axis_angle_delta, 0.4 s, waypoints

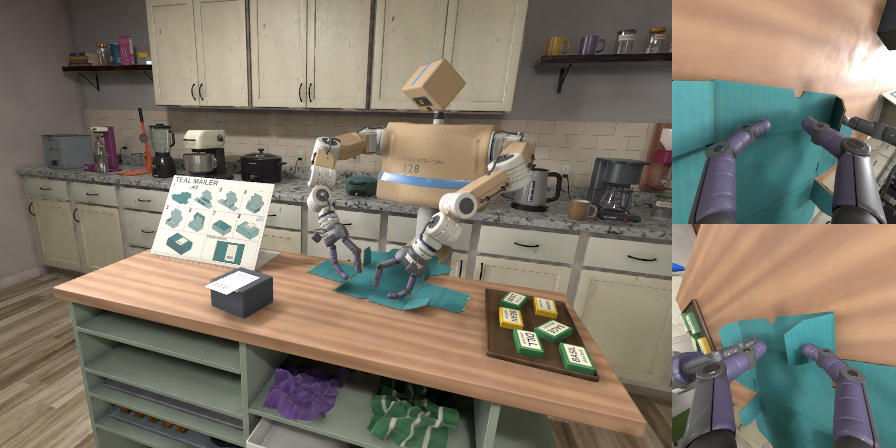R 554 -67 59, 14 57 -81, -19 -79 -59, 41, tips 0 -29 146, 0 29 147. L 545 37 29, 15 -57 -81, 20 -79 59, 36, tips 0 29 146, 0 -24 146. Base. Camera 1411 366 468, -84 -48 -27, -50 86 3

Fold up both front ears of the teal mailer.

right position: 0.0 1.9 -2.6; rotation: 0.76 -0.65 -0.10 0.1; gripper: 3.9; thumb: 0.0 0.0 0.0; index: 0.0 -0.3 -0.1
left position: -0.1 0.1 -0.5; rotation: -0.79 0.62 0.04 0.3; gripper: 5.6; index: 0.0 -2.0 0.3
base: 0.0 0.0 0.0
